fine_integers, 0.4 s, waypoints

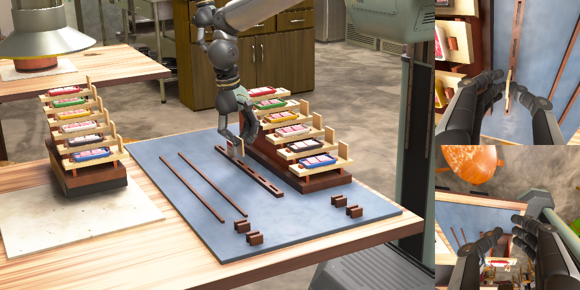R 450 -388 232, -6 25 -97, -97 -23 0, 15, tips 0 -17 145, 23 15 146, 0 15 146, -23 15 147. L 566 30 89, -15 0 -99, 99 1 -15, 0, tips 0 10 145, 23 -16 147, 0 -7 146, -23 -16 147. Base. Camera 1160 1335 616, -35 -87 -35, -92 39 -5
44977,-38844,23226,-23201,18395,3045,1473,0,-1705,14494,2303,1516,14639,0,1538,14634,-2303,1542,14669,56557,2983,8949,-21342,-21508,1714,0,0,1048,14514,2303,-1555,14667,0,-699,14624,-2303,-1554,14660,0,0,0

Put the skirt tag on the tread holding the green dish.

44942,-38832,23253,-23196,18391,3035,1508,0,-1708,14523,2303,1537,14594,0,1558,14589,-2303,1529,14673,53317,2042,20162,-21443,-21410,1682,0,0,333,14271,2303,-1563,14675,0,417,14095,-2303,-1562,14667,0,0,2
